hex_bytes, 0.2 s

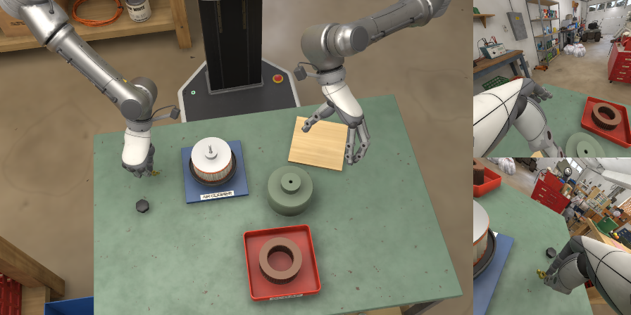R -283 1189 581, 0 100 0, -26 0 -97, 0, tips 17 40 134, 19 54 135, 7 48 68, -11 46 60. L 175 998 551, -28 89 -36, -79 0 61, 104, tips 8 15 130, 24 -113 135, 7 -118 133, -11 -118 128. Base. Camera 1236, -3 89 46, 100 4 0

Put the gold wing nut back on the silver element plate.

8967B56C77E17F397BFFF800800800800800800800800800800800800800800800800800800000800800800800800800800800800800800800800800800
